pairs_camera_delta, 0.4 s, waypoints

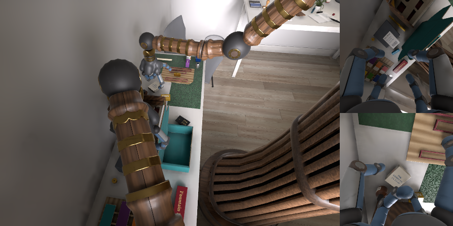R -100 -194 1092, 3 56 83, 69 59 -42, 91, tips 0 -55 179, 139 0 161, 0 55 179, 26 0 114. L -92 95 581, 2 57 82, 26 -80 54, 94, tips 0 57 179, 57 0 179, 0 -57 179, -56 0 179. Base. Camera 831, -2 -57 -82

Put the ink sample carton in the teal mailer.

R: position x=+1 y=+12 z=+17 rotation rx=+0.0 ry=-0.7 rz=-0.3 thumb thumb_x=+0 thumb_y=+0 thumb_z=+0 index index_x=+1 index_y=+0 index_z=-1 middle middle_x=+0 middle_y=+0 middle_z=+0 ring ring_x=+0 ring_y=+0 ring_z=+0 | L: position x=+0 y=+0 z=+0 grip=+1 thumb thumb_x=+0 thumb_y=+0 thumb_z=+0 index index_x=+0 index_y=+0 index_z=+0 middle middle_x=+0 middle_y=+0 middle_z=+0 ring ring_x=+0 ring_y=+0 ring_z=+0
